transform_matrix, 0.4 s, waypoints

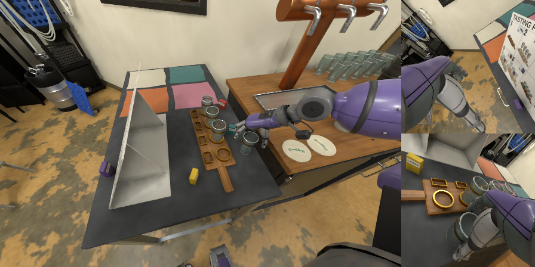R 378 -307 923, 0 0 -100, 76 65 0, 88, tips 15 -5 125, 24 98 126, 6 98 125, -10 41 66. L 450 300 1183, 0 0 -100, -100 0 0, 96, tips 15 12 123, 21 -106 124, 4 -106 125, -13 -107 122. Base. Head -20 50. Camera 152 -26 1326, 61 -22 -77, -34 -94 0
right matrix: -0.649 0.761 -0.004 0.378 0.761 0.649 0.001 -0.307 0.004 -0.002 -1.000 0.923; gripper: 0.088; thumb: 0.015 -0.005 0.125; index: 0.024 0.098 0.126; middle: 0.006 0.098 0.125; ring: -0.010 0.041 0.066
left matrix: -0.002 -1.000 0.003 0.450 -1.000 0.002 -0.002 0.300 0.002 -0.003 -1.000 1.183; gripper: 0.096; thumb: 0.015 0.012 0.123; index: 0.021 -0.106 0.124; middle: 0.004 -0.106 0.125; ring: -0.013 -0.107 0.122
base: 0.000 0.000 0.000
head: -0.348 0.871

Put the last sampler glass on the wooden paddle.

right matrix: -0.649 0.761 -0.003 0.379 0.761 0.649 0.000 -0.307 0.002 -0.002 -1.000 0.923; gripper: 0.079; thumb: 0.015 -0.001 0.125; index: 0.024 0.094 0.125; middle: 0.006 0.091 0.125; ring: -0.010 0.041 0.065
head: -0.349 0.869
